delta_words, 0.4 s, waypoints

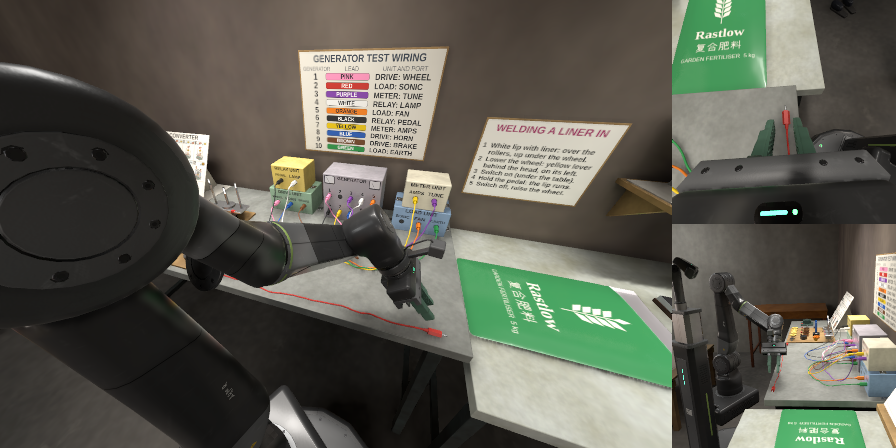R 193 416 293, 59 79 -17, -29 0 -96, 26. Base. Head -42 34. Camera 500, 0 57 82, 100 0 0

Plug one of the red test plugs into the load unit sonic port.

R right 22 down 52 near 8 cw 1 B500500500
